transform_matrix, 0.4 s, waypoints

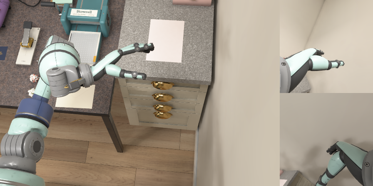R 447 -74 475, 6 86 -51, 100 -8 -1, 96, tips 15 -12 123, 21 106 124, 4 106 125, -13 107 122. L 401 422 586, 90 -16 -41, -29 -92 -28, 76, tips 72 -36 114, 24 -128 112, 4 -126 121, -14 -119 117. Camera 501 -22 1455, -10 40 -91, 99 11 -6
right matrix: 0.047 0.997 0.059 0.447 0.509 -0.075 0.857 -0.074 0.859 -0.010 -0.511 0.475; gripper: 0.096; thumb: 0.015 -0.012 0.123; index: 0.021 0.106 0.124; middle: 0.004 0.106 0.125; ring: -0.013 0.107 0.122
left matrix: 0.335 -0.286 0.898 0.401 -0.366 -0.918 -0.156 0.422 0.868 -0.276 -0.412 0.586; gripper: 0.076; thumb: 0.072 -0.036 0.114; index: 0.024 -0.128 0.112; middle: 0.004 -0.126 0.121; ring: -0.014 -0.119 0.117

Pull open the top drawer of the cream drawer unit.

right matrix: 0.046 0.997 0.060 0.447 0.509 -0.075 0.858 -0.075 0.860 -0.009 -0.511 0.475
left matrix: 0.333 -0.286 0.898 0.401 -0.366 -0.917 -0.157 0.422 0.869 -0.276 -0.411 0.587; gripper: 0.028; thumb: 0.059 -0.103 0.075; index: 0.026 -0.138 0.102; middle: 0.004 -0.151 0.105; ring: -0.018 -0.144 0.098
